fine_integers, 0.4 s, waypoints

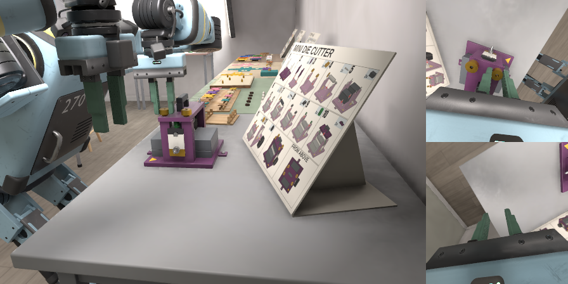R 370 -355 188, 0 0 -100, 20 98 0, 34. L 361 -85 140, 1 0 -100, -99 -10 -1, 22. Base. Camera 607 -793 311, -18 93 -33, 98 17 -4
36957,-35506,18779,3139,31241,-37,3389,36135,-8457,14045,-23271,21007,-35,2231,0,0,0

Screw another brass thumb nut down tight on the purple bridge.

36905,-35473,18745,3207,31259,-53,3389,36160,-8541,14169,-28977,11942,3,3431,85,2,1
